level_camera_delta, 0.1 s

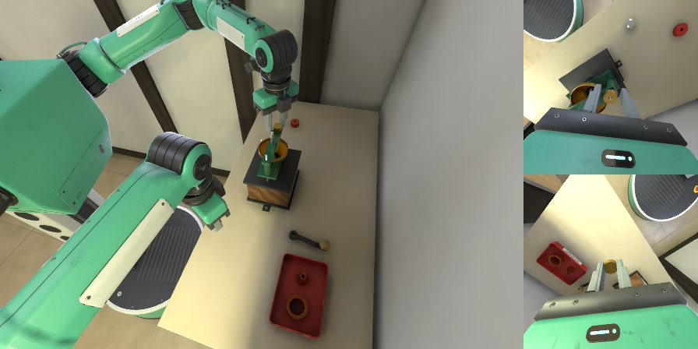R -139 471 231, 0 100 0, -69 1 73, 22. L 12 458 519, -2 100 1, 84 1 54, 36. Base. Camera 1474, -5 80 60, 100 6 0

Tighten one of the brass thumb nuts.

R502501499500500500478 L505500495499511499495 B500500499
